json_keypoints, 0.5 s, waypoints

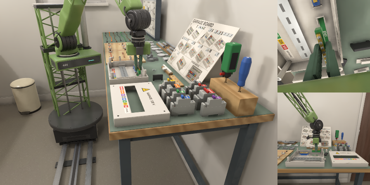R 843 127 44, 0 -1 -100, 41 91 -1, 11. Base. Camera 1594 -394 377, -73 51 -45, 57 82 0
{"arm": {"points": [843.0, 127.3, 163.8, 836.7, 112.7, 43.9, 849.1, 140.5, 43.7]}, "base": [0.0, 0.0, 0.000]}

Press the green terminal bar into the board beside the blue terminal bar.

{"arm": {"points": [836.9, 137.2, 145.1, 832.3, 128.0, 25.1, 840.6, 146.1, 25.0]}, "base": [0.1, 0.0, 0.000]}
